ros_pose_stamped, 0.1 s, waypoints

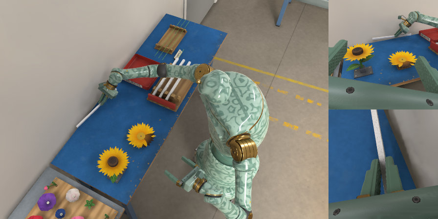R 734 -418 53, 64 25 -72, 56 -80 22, 10. L 458 228 313, 51 -86 -7, -83 -47 -31, 110. Base. Camera 622 754 1621, -13 -53 -84, -96 29 -4
right_pose: {position: {x: 0.7336, y: -0.4180, z: 0.0530}, orientation: {x: -0.872, y: -0.318, z: -0.373, w: 0.010}}
right_gripper: {position: 0.0098}
left_pose: {position: {x: 0.4582, y: 0.2280, z: 0.3133}, orientation: {x: 0.571, y: -0.457, z: 0.639, w: 0.239}}
left_gripper: {position: 0.1100}
base: {forward: 0.0000, left: 0.0000, turn_left: 0.000}

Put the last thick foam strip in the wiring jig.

right_pose: {position: {x: 0.6965, y: -0.4349, z: 0.0883}, orientation: {x: -0.871, y: -0.320, z: -0.372, w: 0.010}}
right_gripper: {position: 0.0092}
left_pose: {position: {x: 0.4584, y: 0.2278, z: 0.3131}, orientation: {x: 0.571, y: -0.457, z: 0.639, w: 0.238}}
base: {forward: -0.0002, left: 0.0000, turn_left: -0.001}
